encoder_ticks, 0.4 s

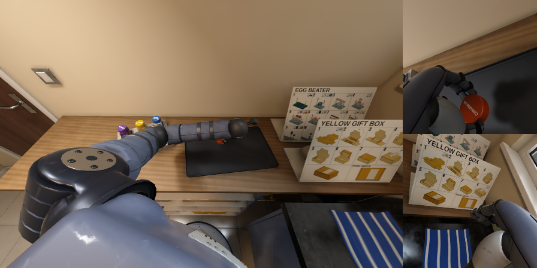R joints 58 105 -32 132 -86 73 -146, 379 -382 369, 0 0 -100, 100 0 0, 96, tips 15 -12 123, 21 106 124, 4 106 125, -13 107 122, -28 104 102. L joints 45 29 -60 102 16 -115 106, 530 193 77, 1 -1 -100, -52 -85 0, 37, tips 15 -20 124, 24 -72 125, 6 -73 125, -10 -42 56, -22 -41 51. Torso joints 838. Base. Head 34 50. Camera 114 41 634, 53 35 -77, 55 -83 0
2707,3243,1681,3545,1067,2877,389,96,15,-12,123,21,106,124,4,106,125,-13,107,122,-28,104,102,2561,2373,1368,3206,2234,745,3257,37,15,-20,124,24,-72,125,6,-73,125,-10,-42,56,-22,-41,51,838,0,0,2048,2429,2621

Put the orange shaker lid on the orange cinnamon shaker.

2707,3246,1678,3545,1067,2873,388,96,15,-12,123,21,106,124,4,106,125,-13,107,122,-28,104,102,2699,2617,1171,3375,2499,740,3560,22,17,-47,116,22,-57,121,6,-59,121,-10,-43,55,-22,-42,51,838,0,0,2048,2429,2621
